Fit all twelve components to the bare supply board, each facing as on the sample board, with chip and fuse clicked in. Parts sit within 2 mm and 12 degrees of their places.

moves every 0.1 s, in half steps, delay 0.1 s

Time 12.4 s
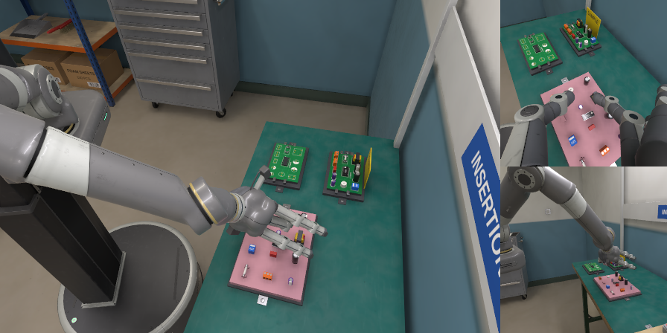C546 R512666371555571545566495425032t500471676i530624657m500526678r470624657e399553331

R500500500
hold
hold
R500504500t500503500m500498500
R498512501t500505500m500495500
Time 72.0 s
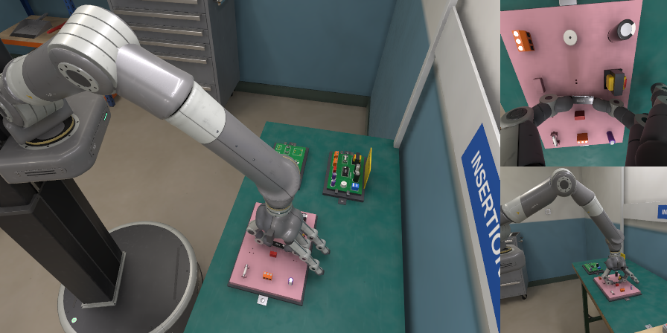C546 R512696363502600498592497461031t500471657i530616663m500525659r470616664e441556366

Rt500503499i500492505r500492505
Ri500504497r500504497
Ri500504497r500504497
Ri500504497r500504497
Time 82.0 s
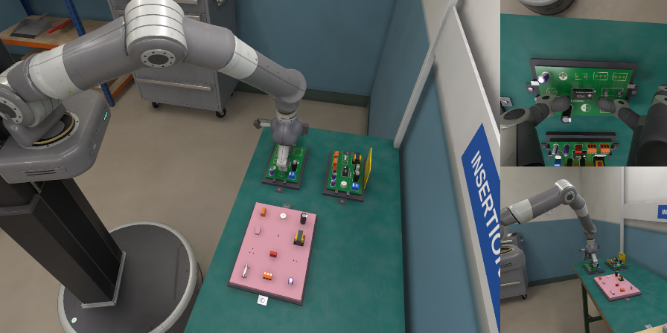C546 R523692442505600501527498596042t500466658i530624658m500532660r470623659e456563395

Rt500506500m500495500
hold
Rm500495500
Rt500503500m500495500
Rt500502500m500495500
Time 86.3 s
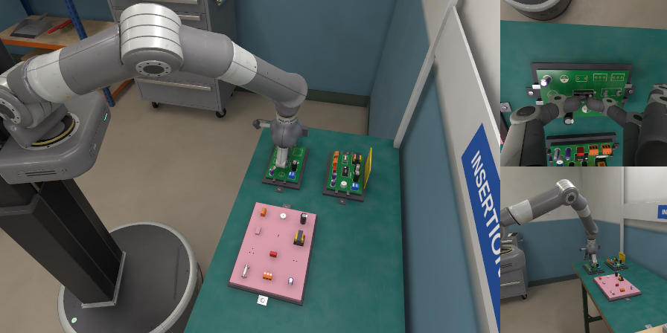C546 R521691441503600508530492595007t500483658i530620661m500514660r470617664e455564389

R475484426502536499500i500504496r500505495
R468486402502544499500i500503497r500505495
R464492389502550499500r500505496
R460496382503554501500r500503497e455462444
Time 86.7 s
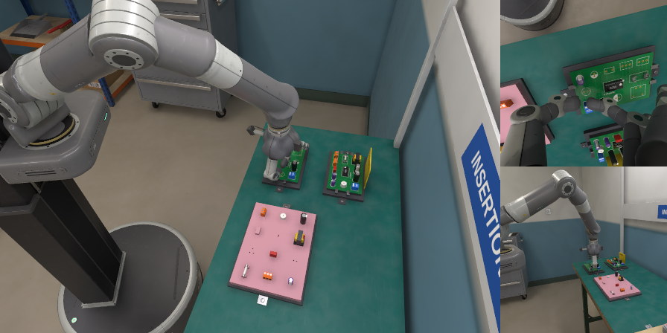C546 R516688423506599508556490582008t500483658i530624657m500514660r470619662e448555381

R459500380503556501500e455468449
R459502380500556500500r500505496e455470458
R459500384500554500500r500503497
R461498383500554500500r500506494
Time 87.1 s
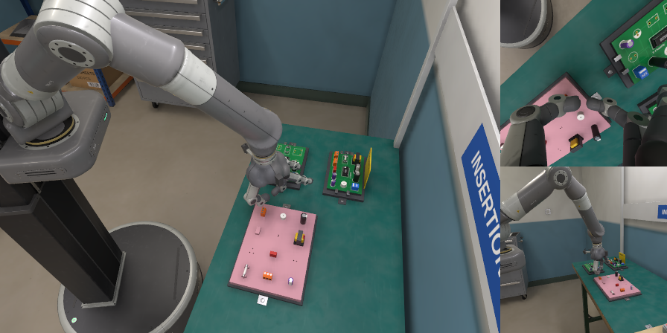C546 R507687396510599506585489551008t500483658i530624657m500514660r470620662e438547370

R460500382499554498500
R458502382499554498500r500503497
R459500384500554500500
R462500385500552500500
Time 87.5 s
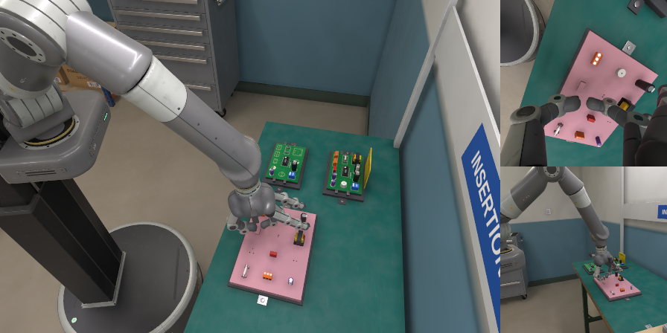C546 R498687369512599501599488510008t500483658i530624657m500514660r470618663e429542363

R465504397499546498500r500503497e473498473
R470512417499538498500e483504475
R481518443499526498500
R492520470498514501500r500506495
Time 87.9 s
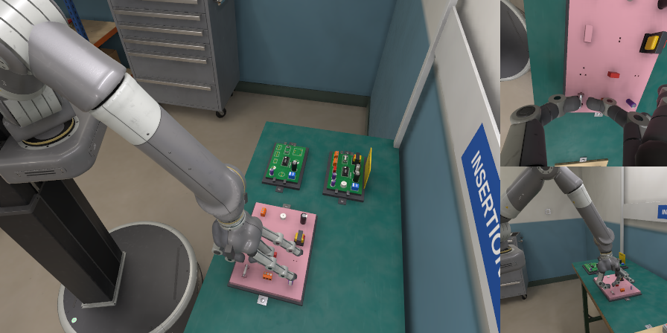C546 R491689348513599497596486477008t500483658i530624657m500514660r470616665e423541357

R497516488498506501500
R499510498
Rr500505496
R498502501r500505496
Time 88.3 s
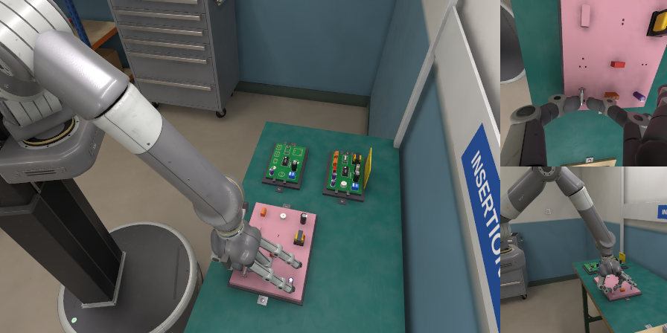C546 R490692345513599496595486473008t500483658i530624657m500514660r470619662e424543356

Rr500505496
R500500500r500504496
hold
Rr500503497
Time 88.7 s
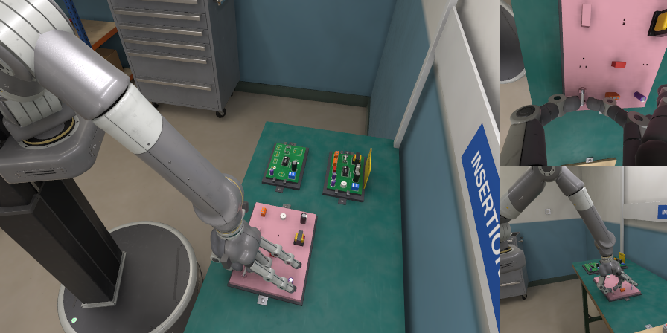C546 R490692345513599496595486473008t500483658i530624657m500514660r470622659e424543356

hold
hold
Rr500504496
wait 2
R500504500
R500506500
R500510500
R500510500
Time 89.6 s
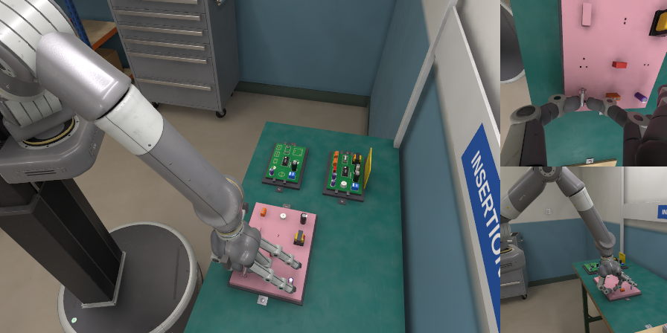C546 R490693345513599496595486473008t500483658i530624657m500514660r470622659e425543356

R503510501
R503506501
hold
hold
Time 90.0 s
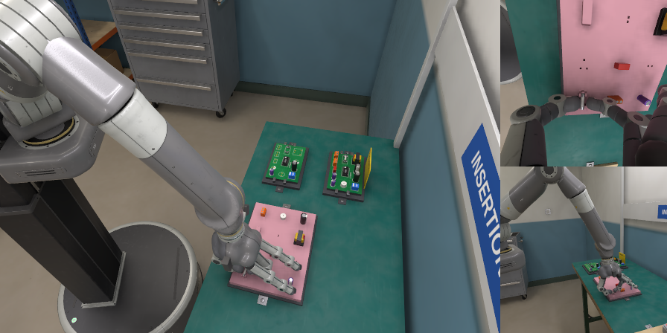C546 R490695346513599496595486473008t500483658i530624657m500514660r470622659e426545356

Rt500504500m500496500r500503497
Rt500505500m500495500
Rt500505500
Rt500505500m500495500
Rt500500499i500500501m500498499r500503497
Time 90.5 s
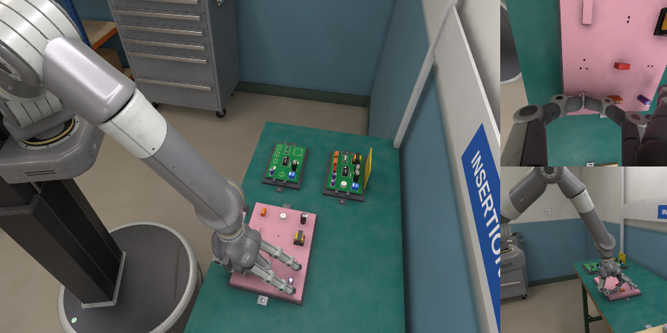C546 R490695346513599496595486473001t500486658i530624657m500511660r470621660e426545356

Rt500502498i500495504m500496497r500500499
R500502500i500493506r500496503
Rt500504498i500493506m500495498r500495504
Ri500492506r500496503
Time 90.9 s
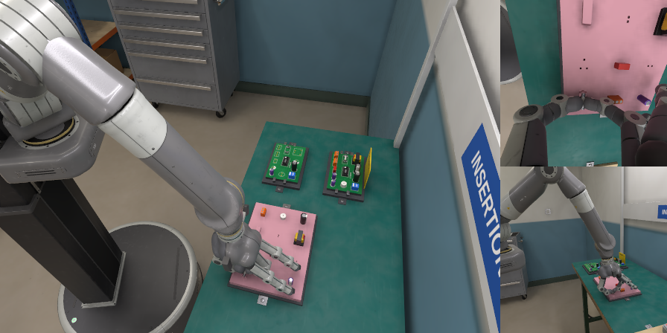C546 R490695346513599496595486473000t500487658i530621660m500510659r470617664e426545356

R500500500i500492506r500498501
R500498500i500492506r500499500
R500492500i500492505
R503478505i500492505
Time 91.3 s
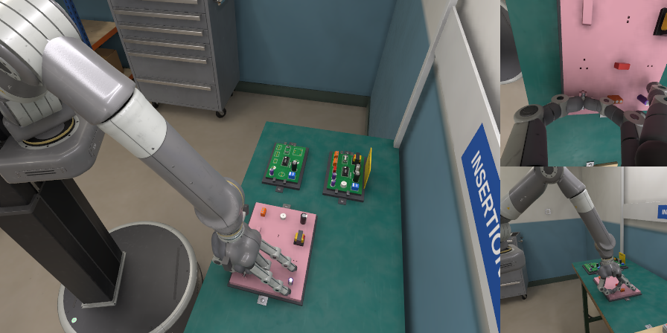C546 R490695346513599496595486473000t500488658i530612667m500509660r470608670e426545356

R504462513
R511454537i500494503r500505496
R519454562
R530466588
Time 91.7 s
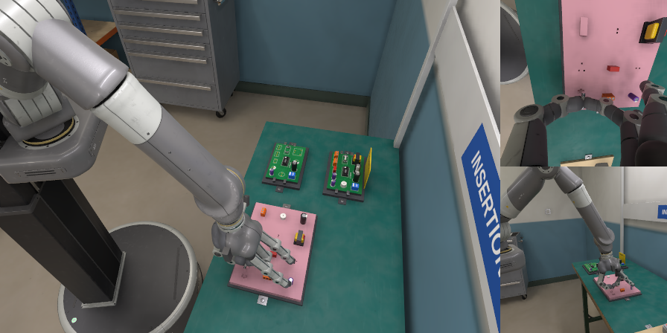C546 R491687349513599496595486473000t500488658i530604672m500509660r470605672e424540359

R535480608
R536490616e534494561
R538498619e536500560
R540500618
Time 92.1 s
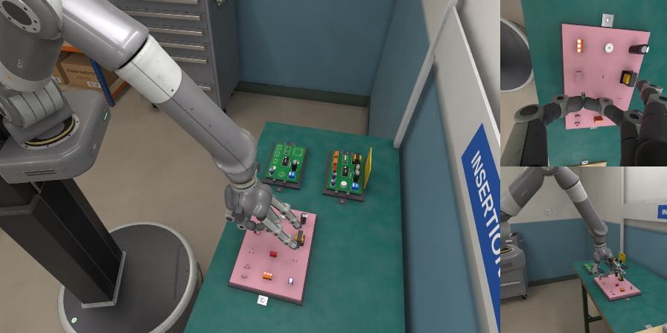C546 R498682372513599496595486473000t500488658i530601673m500509660r470605672e429535373

R538500619
R537500618
R537500618
R538500619
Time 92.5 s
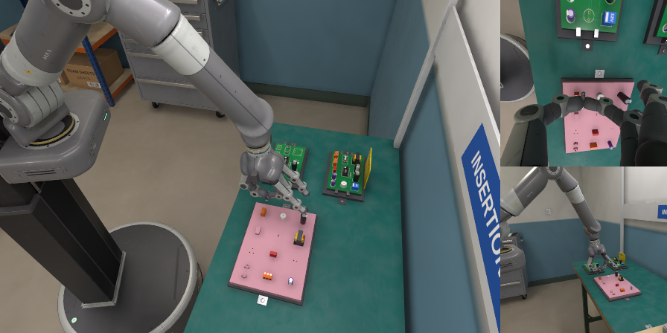C546 R507682399513599496595486473000t500488658i530601673m500509660r470605672e437537388

R540498618e529520559
R537500618
R537500618
R537504618
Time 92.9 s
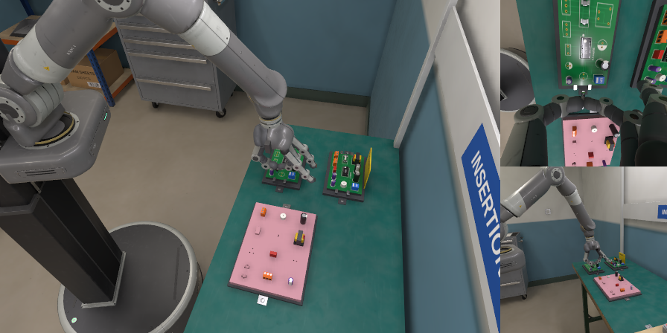C546 R515682425513599496595487473000t500488658i530601673m500509660r470605672e444541402

R536510611
R529522592
R523530569
R514532542
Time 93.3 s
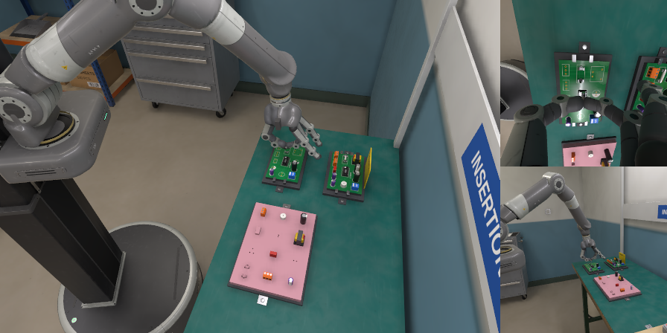C546 R523685450512599496595487473000t500488658i530601673m500509660r470605672e450550417

R505530520
R503520505
R500510500
hold
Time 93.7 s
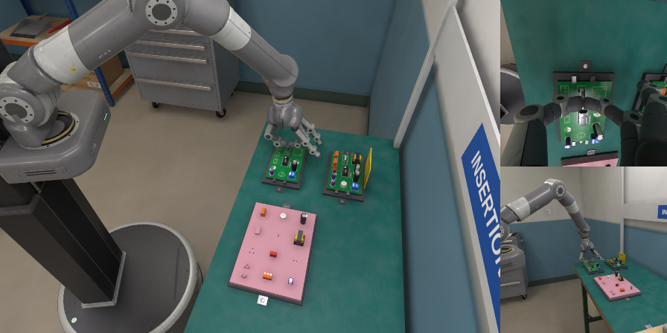C546 R525691456513599496595487473000t500488658i530601673m500509660r470605672e453556422

R500502500
hold
hold
hold
hold
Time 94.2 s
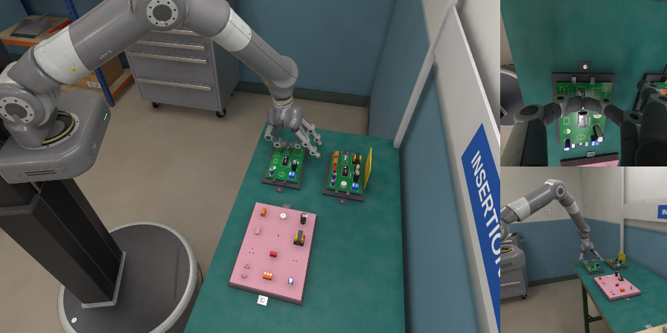C546 R525692456513599496595486473000t500488658i530601673m500509660r470605672e453556422

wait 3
R497502499500498500500t500504498i500499501m500493495r500506496e502502490
R497504499i500497502m500492495r500505497
R497506499t500505498i500496502m500491495r500504498
R498506501i500496502
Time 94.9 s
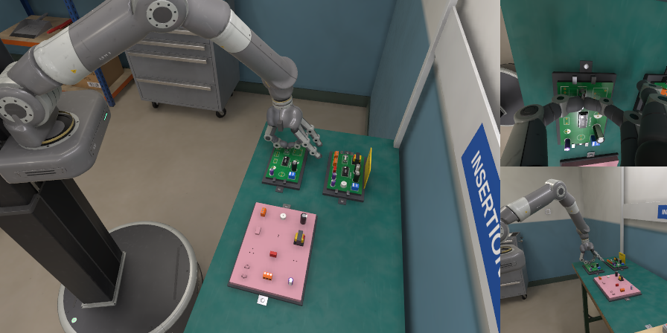C546 R525692456513599496596486474000t500488658i530600674m500509660r470606671e453557421

R500506500i500497501
R499508498i500498501r500498501
R499512498i500498501m500491494r500497502
R500520500r500497502
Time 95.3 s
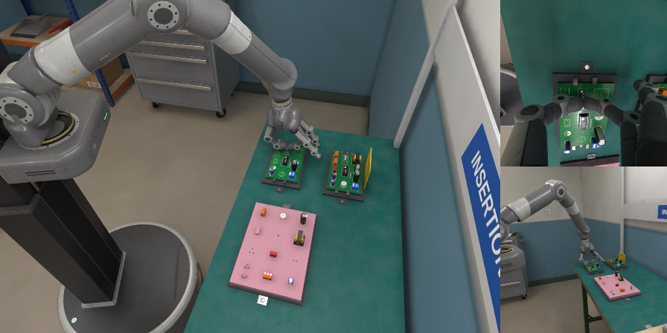C546 R524693456513599496596486474000t500488658i530596676m500509660r470608670e454557421

R500524500r500497502
R501524497r500499500
R501522497
R501520497t500504499m500491497r500499500
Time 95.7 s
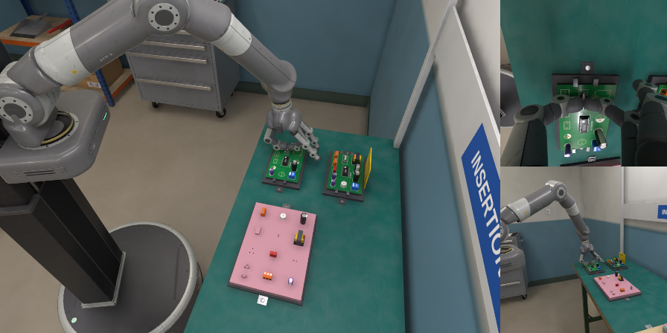C546 R524695456514599497596486474000t500488656i530595676m500510658r470604672e454558421

R499510498r500496502
R499502498
R499498498r500495502
R499496498
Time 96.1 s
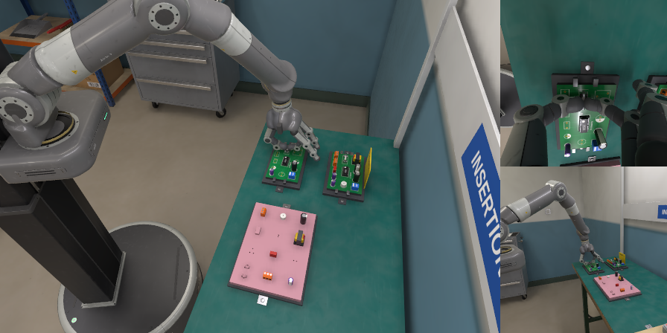C546 R524695456513599496596486474000t500488657i530595676m500509659r470601673e454558421

Rt500505497r500496502
Rt500505497m500491495r500496502
hold
hold
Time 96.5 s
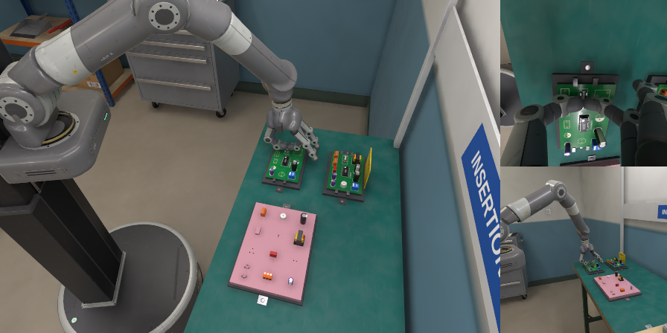C546 R524694456513599496596486474000t500488658i530595676m500509660r470595676e454558421

Rt500503499m500495498r500500499
Rt500500499m500499500r500502499
Rt500498500m500502500r500502499
Rt500497500m500503500
Rt500496500m500504500
Rt500497500i500504498m500504500r500503499
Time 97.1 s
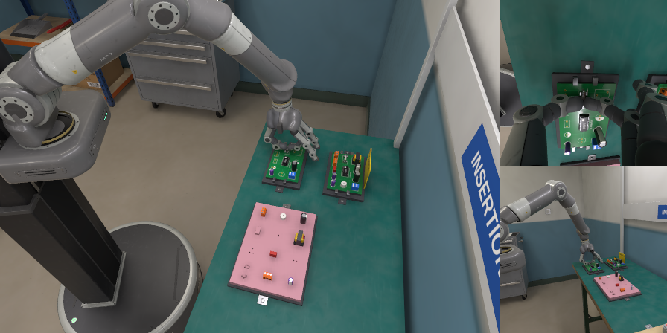C546 R524694456513599496596486474001t500487658i530595676m500511660r470597675e454558421

Ri500516491r500514492
Ri500520489r500519489
Ri500519488r500518488
Ri500515489r500515489
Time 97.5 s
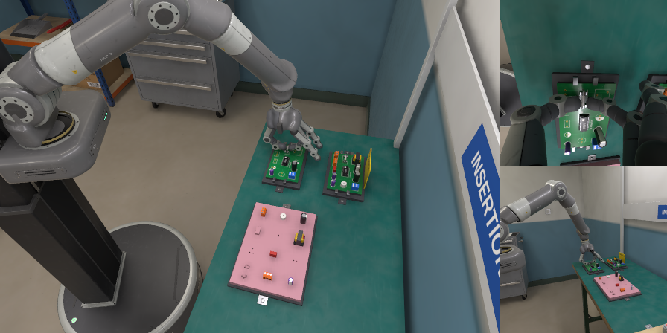C546 R524694456513599496596486474007t500484658i530608670m500514660r470608669e454558421

R500496500i500510492
R500492500i500507494r500506495
R500490500r500503497
R500490500
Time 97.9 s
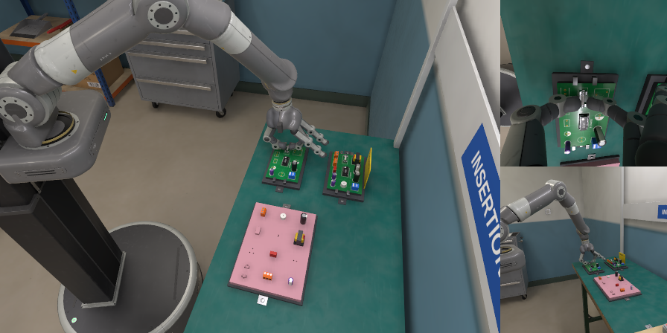C546 R524693456513599496596486474007t500484657i530624658m500514660r470623659e453557421

R500492500i500503497
hold
hold
hold
